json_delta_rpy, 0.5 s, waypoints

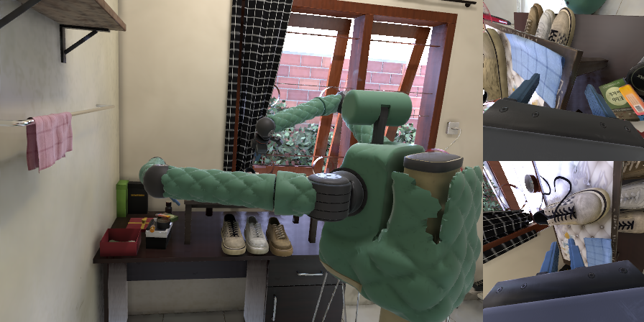R 691 -67 1171, 55 -36 -76, -63 42 -65, 20. L 897 205 953, -37 -57 -73, 40 62 -68, 88. Base. Camera -454 1101 1457, 72 -67 -19, -67 -74 6

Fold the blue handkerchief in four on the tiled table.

{"right": {"position": {"x": -15.5, "y": -2.1, "z": 10.0}, "rotation": {"roll": -2.6, "pitch": -3.5, "yaw": 0.1}}, "left": {"position": {"x": -2.7, "y": -3.0, "z": -8.0}, "rotation": {"roll": -1.6, "pitch": 1.0, "yaw": 0.0}}, "base": {"forward": -0.1, "left": -0.1, "turn_left": 0.0}}
